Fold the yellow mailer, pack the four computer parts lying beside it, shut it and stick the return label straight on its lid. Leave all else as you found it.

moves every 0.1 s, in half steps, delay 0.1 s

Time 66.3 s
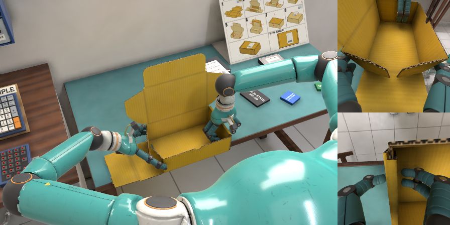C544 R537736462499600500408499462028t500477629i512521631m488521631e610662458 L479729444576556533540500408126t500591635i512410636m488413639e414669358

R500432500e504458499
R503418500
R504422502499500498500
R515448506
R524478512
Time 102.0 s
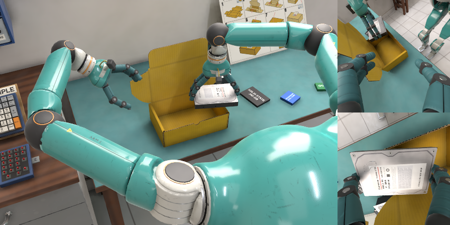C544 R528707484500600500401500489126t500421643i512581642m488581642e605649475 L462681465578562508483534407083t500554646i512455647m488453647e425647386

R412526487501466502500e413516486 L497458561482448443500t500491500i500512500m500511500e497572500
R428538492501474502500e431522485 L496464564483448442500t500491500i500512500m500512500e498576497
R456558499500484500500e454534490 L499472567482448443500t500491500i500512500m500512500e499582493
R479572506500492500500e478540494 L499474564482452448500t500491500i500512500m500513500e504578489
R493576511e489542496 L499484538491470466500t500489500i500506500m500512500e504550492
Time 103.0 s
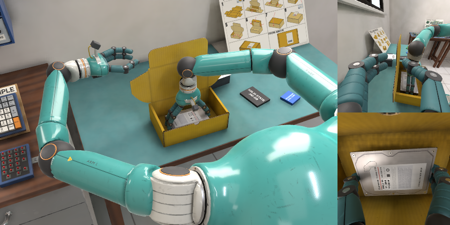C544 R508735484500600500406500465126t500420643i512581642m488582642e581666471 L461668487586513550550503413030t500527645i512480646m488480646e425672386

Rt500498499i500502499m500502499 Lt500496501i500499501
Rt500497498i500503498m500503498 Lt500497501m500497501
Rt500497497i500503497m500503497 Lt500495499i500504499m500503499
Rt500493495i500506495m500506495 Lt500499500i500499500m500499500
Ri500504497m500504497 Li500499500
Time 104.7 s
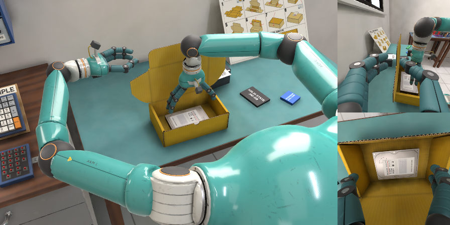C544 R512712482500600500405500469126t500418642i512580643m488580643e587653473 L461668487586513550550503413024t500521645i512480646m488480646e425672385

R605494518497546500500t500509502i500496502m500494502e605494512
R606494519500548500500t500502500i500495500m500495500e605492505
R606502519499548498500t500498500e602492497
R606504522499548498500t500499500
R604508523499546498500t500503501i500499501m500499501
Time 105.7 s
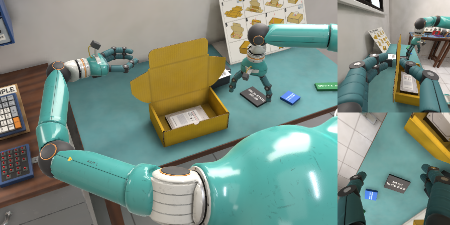C544 R567713495500600500416500554119t500431647i512566647m488567648e637650469 L461668487586513550550503413024t500521645i512480646m488480646e425672385

R539532593500548500500t500497498e491510505
R525530592502544499500
R514518560502528499500
hold
Rm500501500
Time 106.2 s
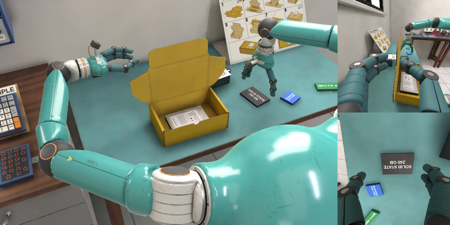C544 R577721516500600499443501582121t500430646i512569647m488568647e635653470 L461668487586513550550503413024t500521645i512480646m488480646e425672385

hold
hold
hold
R498528504
R495554506
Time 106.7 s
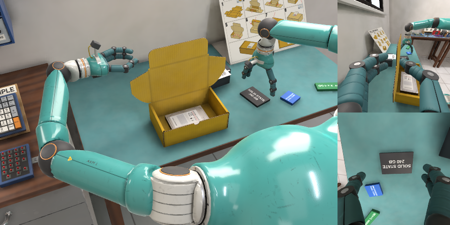C544 R577721516500600500443500582122t500430645i512569647m488569647e635653470 L461668487586513550550503413024t500521645i512480646m488480646e425672385

R495564506500502500500
R496556505
R500546503
R500534503
R498520501
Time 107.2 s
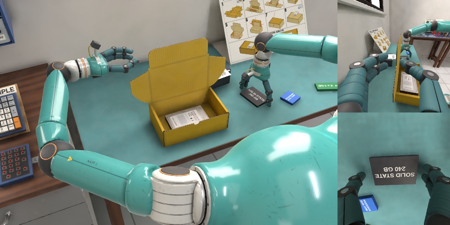C544 R576736518500600500443500582122t500430645i512569647m488569647e633661471 L461668487586513550550503413024t500521645i512480646m488480646e425672385

R499508498
hold
Rt500505500i500496500m500495500
Rt500513500i500488500m500488500
Ri500487500m500487500
Rt500512501i500487501m500486501
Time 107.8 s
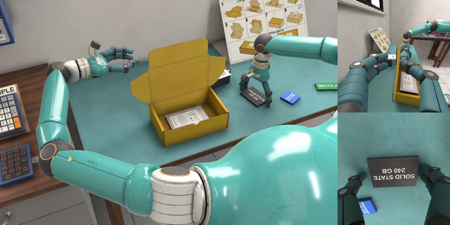C544 R576736518499600501443499582113t500434645i512564646m488564646e632662471 L461668487586513550550503413024t500521645i512480646m488480646e425672385

Rt500509501i500493501m500493501
Rt500508501i500493501m500493501
Rt500508501m500493501
Rt500503501
Rt500503501i500494501
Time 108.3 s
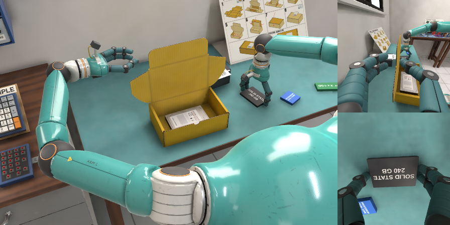C544 R576736518499600501443499582100t500441645i512558646m488558646e632662471 L461668487586513550550503413024t500521645i512480646m488480646e425672385

Rt500504500
Ri500495500
Rt500505500m500498500
Rt500505501i500495501m500495501
Rt500514501i500489501m500487501
Rt500523501i500482501m500480501
Rt500525500i500480501m500479501
Rt500525500i500479501m500479501
Rt500525499i500480500m500479500
hold
Rt500524499i500481500m500481500
Rt500522500i500482501
Rt500521500i500483500m500483500
Rt500519501i500484501m500484501
Ri500485501
Rt500518501m500485501
R503504498t500517501i500486501
R503480498
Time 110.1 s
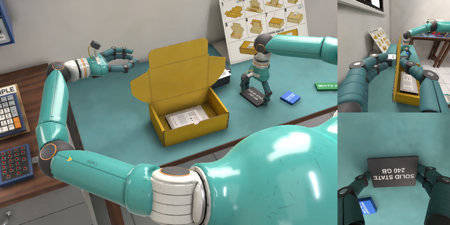C544 R576736518499600501443499582094t500443646i512555646m488555646e632662471 L461668487586513550550503413024t500521645i512480646m488480646e425672385

R501448494499498498500i500485501e503470500
R488424481500488500500t500519500e504456499
R477424460500476500500
R459434441499462498500
R445442429499452498500
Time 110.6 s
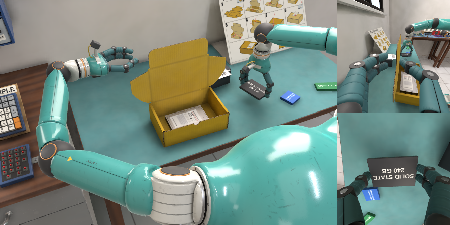C544 R573721512500600501433499575094t500443646i512555647m488555646e634654471 L461668487586513550550503413024t500521645i512480646m488480646e425672385

R431448427498448501500
R423454433498448501500
R413460441500448500500
R406468447500450500500e424486516
R399480454499450498500
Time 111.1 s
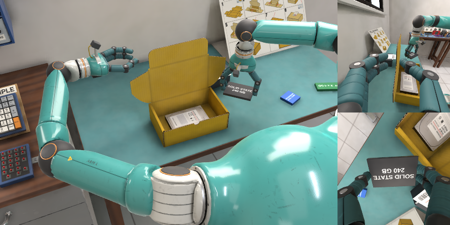C544 R552708494500600501406500535094t500443646i512555647m488555646e626650473 L461668487586513550550503413024t500521645i512480646m488480646e425672385

R398492463497450500500
R394502468498450501500
R394510474500450503500
R393516476501450502500e397510491
R399524484501454502500e402510485
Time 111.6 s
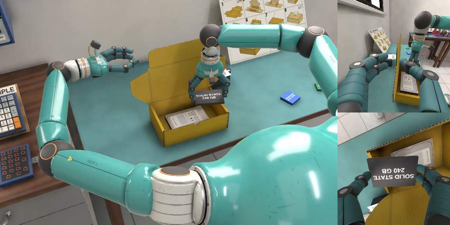C544 R523708485500600499401500488094t500443646i512555647m488555646e600651475 L461668487586513550550503413024t500521645i512480646m488480646e425672385

R422542500501464502500
R445558514501478502500
R471572525500490500500
R485572529
R493564521
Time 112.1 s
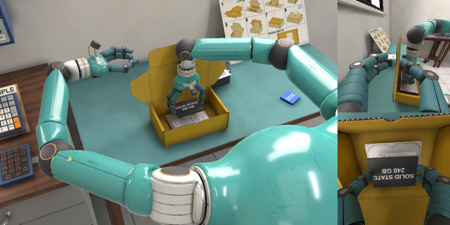C544 R507722488501600499407500464094t500443646i512555647m488555646e580658471 L461668487586513550550503413024t500521645i512480646m488480646e425672385

R496550508t500515501i500489501m500489501
R500528503t500505500i500496500m500496500
Rt500499500i500501500m500501500
Rt500498500i500502500m500502500
Rt500497500i500503500m500503500
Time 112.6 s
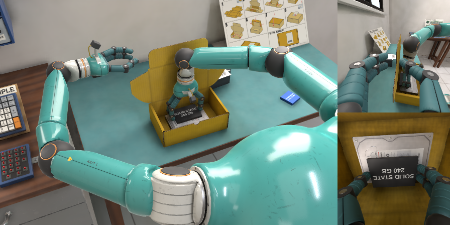C544 R506731490500600500407500464097t500441645i512556646m488556646e578664470 L461668487586513550550503413024t500521645i512480646m488480646e425672385

Rt500496500i500504500m500504500
Rt500493500i500510500m500510500
Ri500511500m500510500
Rt500497500i500509500m500509500
Ri500503500m500503500
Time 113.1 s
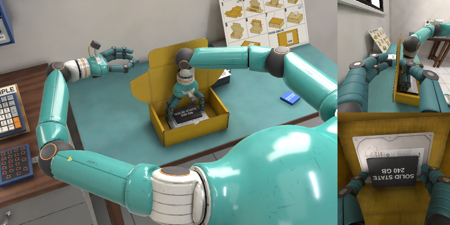C544 R506731490500600500407500465116t500434645i512567647m488566646e578664470 L461668487586513550550503413024t500521645i512480646m488480646e425672385

Ri500499500m500499500
hold
Ri500497500m500497500
Rt500504501i500498501m500498501
Rt500508502i500496502m500495502
R500496497t500510502i500494502m500493502
R502474493t500511502i500493502m500493502
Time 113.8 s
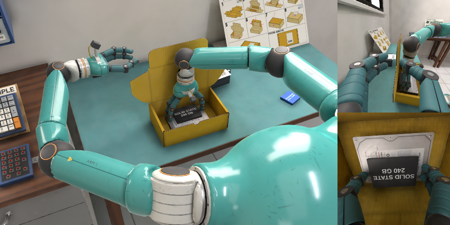C544 R506731490500600500406500465113t500435646i512566647m488565647e578664470 L461668487586513550550503413024t500521645i512480646m488480646e425672385

R505450486t500510501i500493501m500493501e512466506
R510428477t500492498i500503498m500504498
R517420469t500485498i500509498m500510498
R533430477500502500500t500480497i500518496m500519496
R551448491500504500500t500479494i500523492m500523492
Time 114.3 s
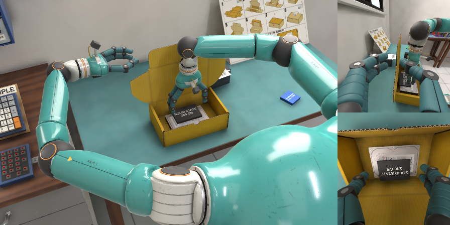C544 R509714484500600500406500465116t500433646i512566647m488566647e582656472 L461668487586513550550503413024t500521645i512480646m488480646e425672385

R576470510500506500500t500479490i500522489m500522489
R594486526500506500500t500483490i500515490e592486515
R603496534499506498500t500489493i500508494m500508494e596488509
R603498534499506498500
R603500534500508500500t500499499
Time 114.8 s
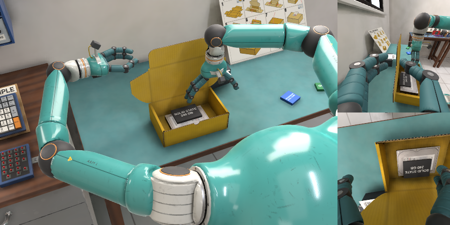C544 R532709489500600501405500470126t500407635i512591636m488591636e603651475 L461668487586513550550503413024t500521645i512480646m488480646e425672385

R603500534500508500500
R601502536502506499500
R601504536502506499500e584490481
R601506533500508500500e580488476
R601506533500508500500
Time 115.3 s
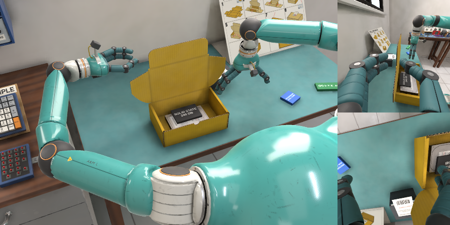C544 R560709498499600502403500476126t500407634i512591635m488592635e629650472 L461668487586513550550503413024t500521645i512480646m488480646e425672385

R600506534500506500500
R601510536500506500500
R603510534502508499500
R603510534502508499500
R603510534502508499500
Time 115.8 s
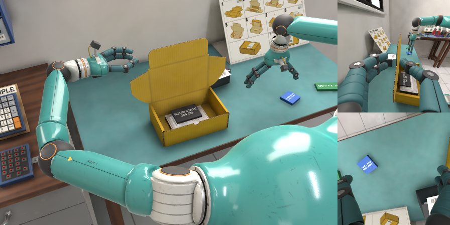C544 R588711507500600503401500483126t500407634i512591635m488592635e648648464 L461668487586513550550503413024t500521645i512480646m488480646e425672385

R601512536502508499500e544486466
R600512534503506500500
R603512534501506502500
R603516534500508500500
R600514534502508499500
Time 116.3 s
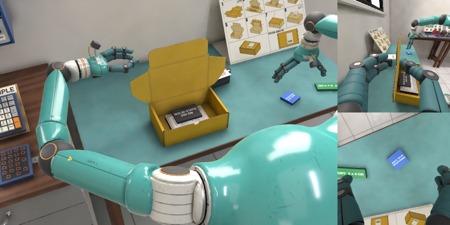C544 R617715516499600503401500489126t500407634i512591635m488592635e660646455 L461668487586513550550503413024t500521645i512480646m488480646e425672385

R600514534502506499500
R601514533502506499500
R603516534502508499500
R600516534503508500500
R599516532503508500500
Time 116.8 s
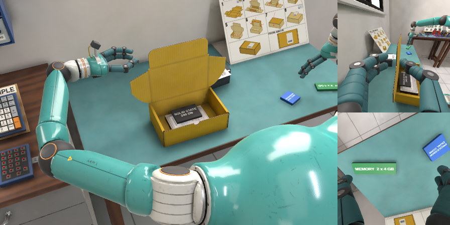C544 R644719525500600504400500496126t500407634i512591635m488592635e663648452 L461668487586513550550503413024t500521645i512480646m488480646e425672385

R594516531502506499500e488512514
R558510519502504499500e490508513
R519502508
hold
hold
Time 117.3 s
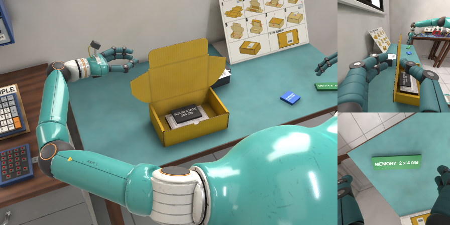C544 R660721530499600505400499500126t500407634i512591635m488592635e662651454 L461668487586513550550503413024t500521645i512480646m488480646e425672385

R492540499494500499500
R488578497490500500500
R489584499492500499500
R494558499
R499532498
